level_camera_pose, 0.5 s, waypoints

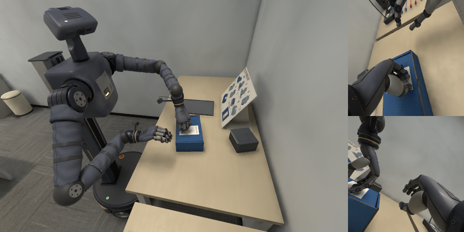R -64 568 542, 84 53 -9, 53 -85 -8, 28, tips 15 25 125, 21 68 125, 4 69 125, -13 68 122, -27 70 109. L 3 630 690, 0 98 18, -28 -17 94, 16, tips 15 -31 124, 21 -61 125, 4 -63 125, -12 -63 122, -27 -65 109. Base. Camera 721, -4 62 79, 100 6 0
R484642386584553491553415492028t500500500i500500500m500500500r500500500l500500500 L501657423500598518472483594016t500500500i500500500m500500500r500500500l500500500 B500500500

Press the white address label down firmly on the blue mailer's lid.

R484642386584553491553415492063t500483500i500517500m500517500r500518500l500516500 L501642444500598518472483594063t500523500i499475501m500477500r500476500l500478500
